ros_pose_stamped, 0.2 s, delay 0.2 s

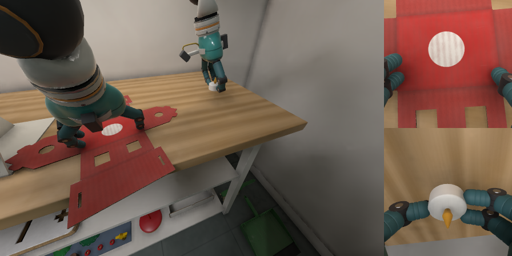R 474 -322 48, -8 -25 -96, 95 -32 0, 30, tips 0 -25 130, 12 23 130, -12 20 130. L 454 -7 20, 52 0 -85, -8 -100 -6, 102, tips 0 60 146, 12 -59 147, -12 -60 146. Base. Head -32 39. Camera 174 -45 205, 66 -41 -63, -53 -85 0
right_pose: {position: {x: 0.4740, y: -0.3216, z: 0.0478}, orientation: {x: 0.804, y: 0.579, z: -0.107, w: 0.080}}
right_gripper: {position: 0.0297}
right_thumb: {thumb_x: 0.0000, thumb_y: -0.0254, thumb_z: 0.1297}
right_index: {index_x: 0.0115, index_y: 0.0229, index_z: 0.1300}
right_middle: {middle_x: -0.0115, middle_y: 0.0199, middle_z: 0.1302}
left_pose: {position: {x: 0.4541, y: -0.0068, z: 0.0201}, orientation: {x: -0.961, y: 0.047, z: -0.272, w: 0.016}}
left_gripper: {position: 0.1020}
left_thumb: {thumb_x: 0.0000, thumb_y: 0.0596, thumb_z: 0.1458}
left_index: {index_x: 0.0115, index_y: -0.0593, index_z: 0.1469}
left_middle: {middle_x: -0.0115, middle_y: -0.0596, middle_z: 0.1464}
base: {forward: 0.0000, left: 0.0000, turn_left: 0.000}
head: {pan: -0.554, tilt: 0.679}

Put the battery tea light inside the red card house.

right_pose: {position: {x: 0.4744, y: -0.3221, z: 0.0475}, orientation: {x: 0.804, y: 0.579, z: -0.107, w: 0.080}}
right_gripper: {position: 0.0147}
right_thumb: {thumb_x: 0.0000, thumb_y: -0.0198, thumb_z: 0.1274}
right_index: {index_x: 0.0115, index_y: 0.0163, index_z: 0.1274}
right_middle: {middle_x: -0.0115, middle_y: 0.0169, middle_z: 0.1290}
left_pose: {position: {x: 0.4539, y: -0.0056, z: 0.0112}, orientation: {x: -0.962, y: 0.047, z: -0.269, w: 0.019}}
left_gripper: {position: 0.1024}
left_thumb: {thumb_x: 0.0000, thumb_y: 0.0607, thumb_z: 0.1449}
left_index: {index_x: 0.0115, index_y: -0.0584, index_z: 0.1467}
left_middle: {middle_x: -0.0115, middle_y: -0.0573, middle_z: 0.1472}
base: {forward: 0.0000, left: 0.0001, turn_left: 0.000}
